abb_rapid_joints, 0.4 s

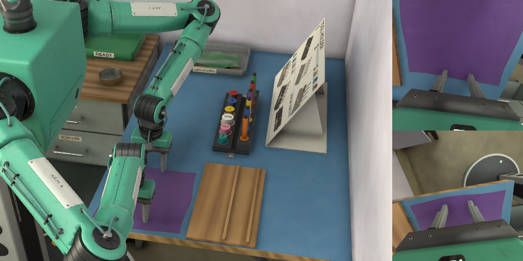R joints 70 37 -104 132 -119 83 9, 342 -114 25, -1 -1 -100, -100 0 1, 50. L joints 83 31 -117 131 64 -72 17, 341 98 25, 0 0 -100, -100 0 0, 50. Torso joints 639. Base. Camera 713 -1172 1158, -15 78 -60, 98 19 0
T_ROB_R: MoveAbsJ [70.1,37.2,-103.7,132.2,-119.1,82.8,8.8], vmax, fine, tool0;
T_ROB_R: g_MoveTo 50.0;
T_ROB_L: MoveAbsJ [82.7,30.7,-116.8,131.5,63.8,-72.2,16.8], vmax, fine, tool0;
T_ROB_L: g_MoveTo 50.1;
Set_torso [639.5];
Set_base [0.0,0.0,0.0];

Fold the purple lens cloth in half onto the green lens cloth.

T_ROB_R: MoveAbsJ [68.9,37.3,-104.5,131.2,-120.7,81.9,8.3], vmax, fine, tool0;
T_ROB_L: MoveAbsJ [82.2,29.9,-118.1,130.2,62.7,-71.0,16.9], vmax, fine, tool0;
Set_base [0.0,-0.1,0.0];
